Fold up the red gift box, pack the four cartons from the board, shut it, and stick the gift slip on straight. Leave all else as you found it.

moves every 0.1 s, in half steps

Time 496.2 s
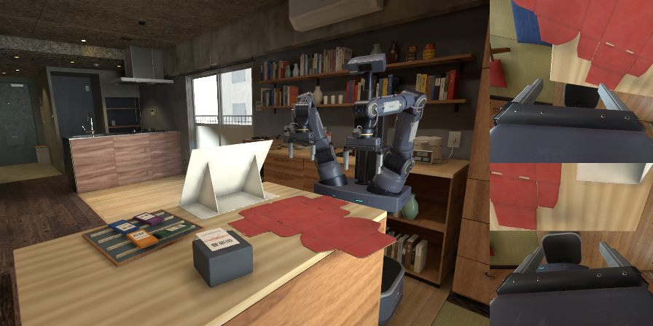C511 R567556584500600500426500568110e588485659 L611556511500600500426500568110e677491553

R501498502 L501498502
R501496502 L501496502
R501488502e499490498 L501488502e499490498
R503476501e499476498 L501476502e499476498
R503466501e499464498 L503464501e498464501
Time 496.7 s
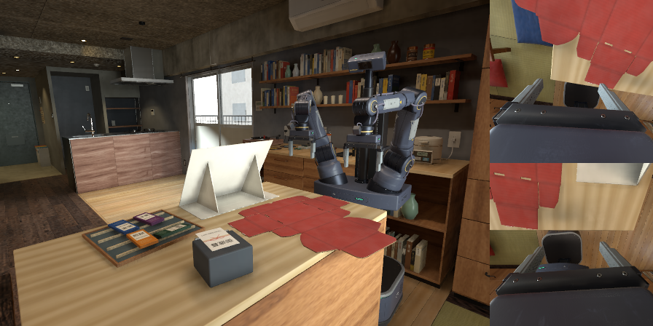C511 R567554584500600500426500568110e588482659 L611554511500600500426500568110e677489553

R501458502e499460498 L503456501e498460501
R501448502e500458500 L501448502e500458500
R501444502e500456500 L501446502e499458498
R503452501e499458498 L501452502e497458499
R501456502e499458498 L501456502e497458499
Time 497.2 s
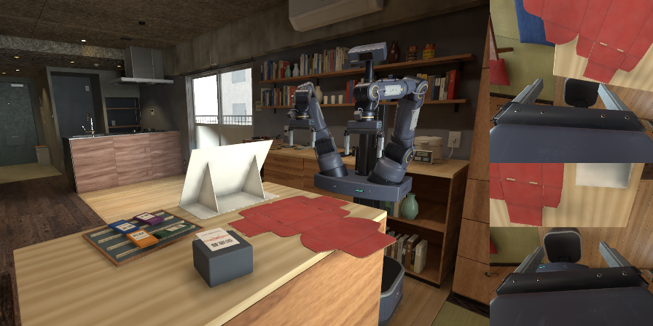C511 R567540584500600500426500568110e588471659 L611540511500600500426500568110e677477553

R501458502e499458498 L501458502e497458499
R501456502e499456498 L503456501e499458498
R503456501e499458498 L503454501e500458500
R503458501e499458498 L503458501e498458501
R501458502e499458498 L501458502e497458499
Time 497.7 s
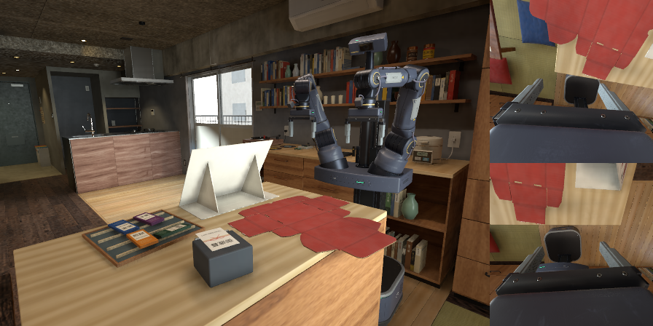C511 R567529584500600500426500568110e588460659 L611529511500600500426500568110e677466553

R501456502e499458498 L501456502e497458499
R501456502e499458498 L501456502e499458498
R501454502e499458498 L501454502e499458498
R501458502e499458498 L503456501e499458498
R503458501e499458498 L503458501e497458499
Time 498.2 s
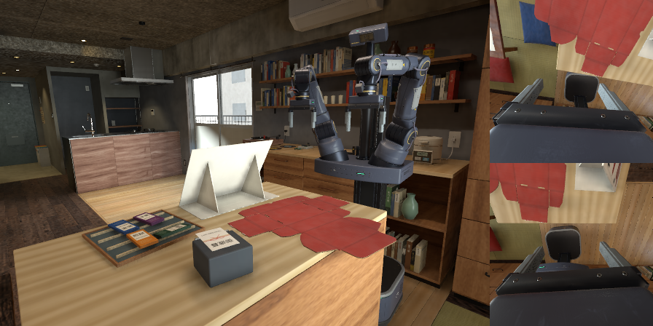C511 R567517584500600500426500568110e588448659 L611517511500600500426500568110e677455553

R503458501e499458498 L501458502e497458499
R501456502e499458498 L501456502e497458499
R501460502e499458498 L501460502e499458498
R501468502e498458496 L501466502e499458498
R503478501e498468496 L503478501e499470498
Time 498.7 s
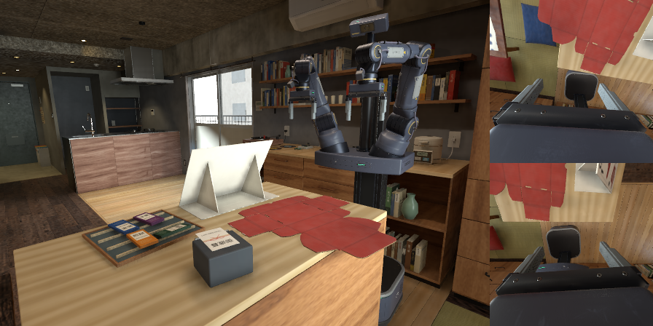C511 R567507584500600500426500568110e588437659 L611507511500600500426500568110e677443553

R501488502 L503490501
hold
hold
hold
R503498501
B500503498
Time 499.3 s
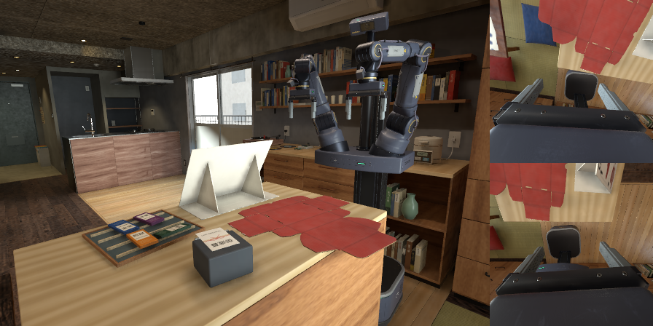C511 R567507584500600500426500568110e588435659 L611507511500600500426500568110e677441553

B499509493
L503498501 B498516486
B497524479
B496531473
B495538468
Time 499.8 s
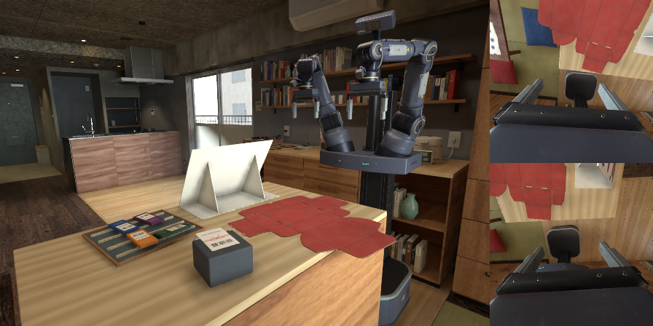C511 R572507584500600500431500572110e597435658 L611507509500600500430500572110e680441547

B494545463
B494551457
B494555453
B494559450
B494564446
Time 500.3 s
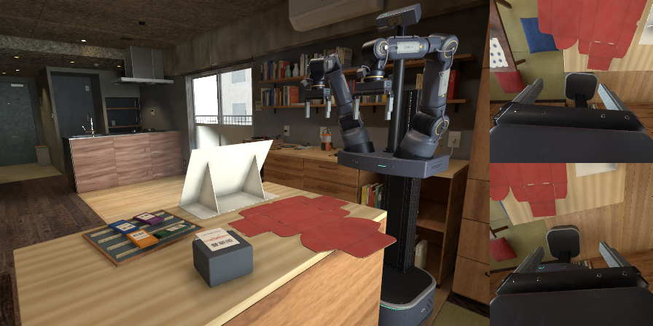C511 R586507583500600500443500582110e623435651 L613507502500600500443500582110e686441528

B494569442
B494569442
B493572439
B493572439
B493572439
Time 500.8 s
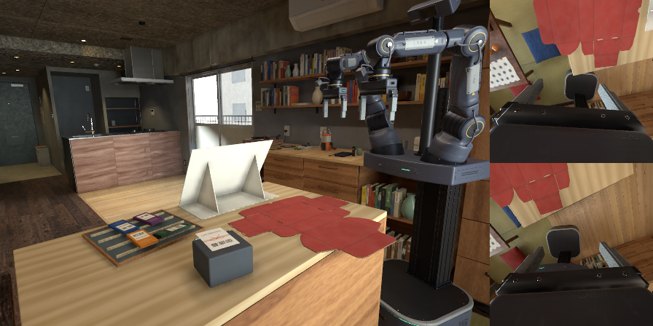C511 R603507577500600500461500592110e655435635 L613507493500600500460500592110e690442501

B493572439
B493571440
B494568443
B494565445
B494560449
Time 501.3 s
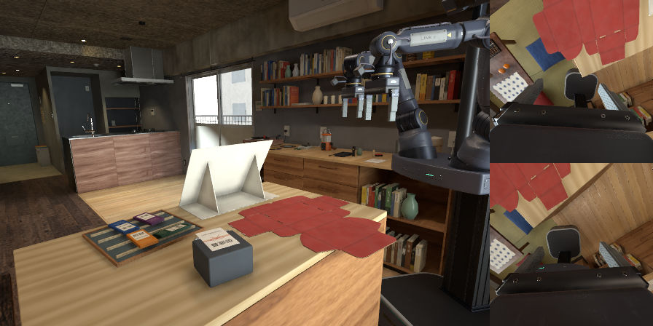C511 R621507567500600500484500599110e683435613 L610507482500600500484500599110e688442475

B494555453
B495550457
B495544463
B495538468
B496532473
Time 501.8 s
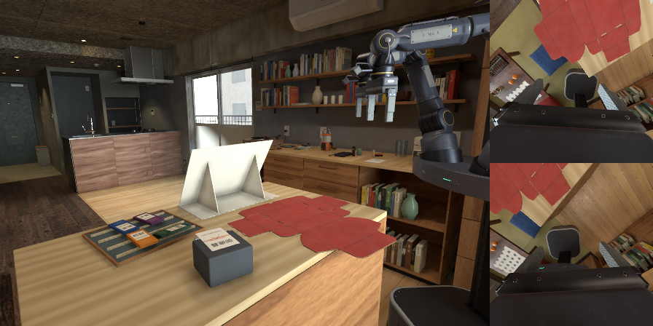C511 R631507558500600500499500600110e699435595 L608507476500600500499500600110e683442457

B497525479
B498517485
B499509492
hold
hold
